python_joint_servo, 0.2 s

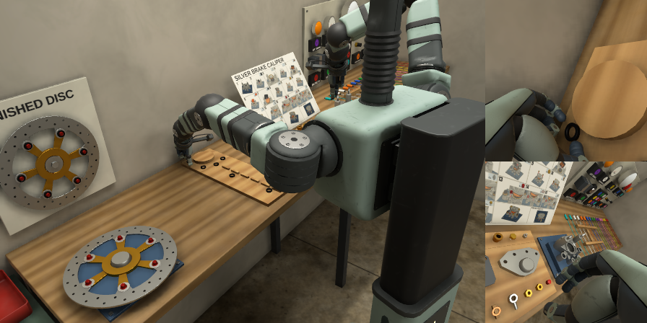R joints 159 25 29 122 68 -11 32, 454 -299 1071, 0 0 -100, 62 -79 0, 23, tips 13 21 104, 20 58 105, 5 57 105, -9 34 55. L joints 100 3 11 44 2 -21 -17, 719 167 860, -2 0 -100, -98 21 2, 19, tips 14 -17 91, 14 -61 91, 5 -37 62, -8 -34 55. Torso joints 724. Base. Camera -409 618 1511, 75 -45 -49, -55 -83 -8
right.servo_j([2.774, 0.433, 0.512, 2.130, 1.178, -0.186, 0.555])
right.gripper.move(0.023)
right.move_thumb(0.013, 0.021, 0.104)
right.move_index(0.020, 0.058, 0.105)
right.move_middle(0.005, 0.057, 0.105)
right.move_ring(-0.009, 0.034, 0.055)
left.servo_j([1.741, 0.044, 0.185, 0.765, 0.026, -0.362, -0.297])
left.gripper.move(0.019)
left.move_thumb(0.014, -0.017, 0.091)
left.move_index(0.014, -0.061, 0.091)
left.move_middle(0.005, -0.037, 0.062)
left.move_ring(-0.008, -0.034, 0.055)
torso.move(0.724)
base.move(0.000, 0.000, 0.000)

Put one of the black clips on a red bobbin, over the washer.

right.servo_j([2.770, 0.432, 0.512, 2.126, 1.177, -0.186, 0.553])
right.move_thumb(0.012, 0.021, 0.105)
right.move_middle(0.005, 0.058, 0.105)
left.servo_j([1.716, 0.040, 0.185, 0.738, 0.026, -0.367, -0.297])
left.move_index(0.013, -0.062, 0.091)
